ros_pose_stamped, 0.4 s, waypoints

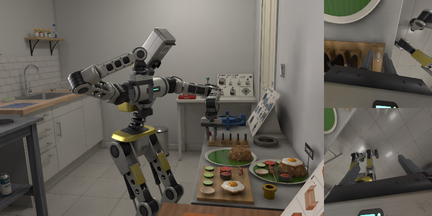R 300 -290 325, 0 0 -100, 0 -100 0, 110. L 394 165 41, 0 0 -100, -95 -31 0, 30. Base. Camera 1190 -1188 534, -64 74 -19, 76 65 -4
right_pose: {position: {x: 0.2997, y: -0.2900, z: 0.3247}, orientation: {x: -1.000, y: 0.000, z: 0.000, w: 0.000}}
right_gripper: {position: 0.1100}
left_pose: {position: {x: 0.3935, y: 0.1655, z: 0.0410}, orientation: {x: -0.811, y: 0.586, z: 0.000, w: 0.002}}
left_gripper: {position: 0.0305}
base: {forward: 0.0000, left: 0.0000, turn_left: 0.000}

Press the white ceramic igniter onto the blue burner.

left_pose: {position: {x: 0.3935, y: 0.1654, z: 0.0410}, orientation: {x: -0.811, y: 0.586, z: 0.000, w: 0.002}}
left_gripper: {position: 0.0015}
base: {forward: 0.0000, left: 0.0001, turn_left: 0.000}
